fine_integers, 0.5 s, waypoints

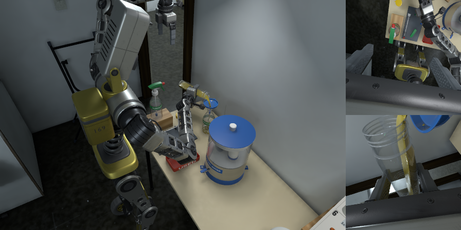R 541 138 258, 79 58 -20, -16 -11 -98, 48. L 367 168 618, 0 0 -100, 0 -100 0, 110. Base. Camera -144 -829 1151, 35 65 -68, 87 -48 -1
54057,13760,25793,-16233,8229,-6646,4755,36711,16831,61823,-31415,-10,2,11000,0,0,0

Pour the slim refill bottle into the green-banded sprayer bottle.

54045,13779,26031,-16046,8315,-6478,3789,36714,16799,61831,-31415,-11,0,11000,5,-3,-4
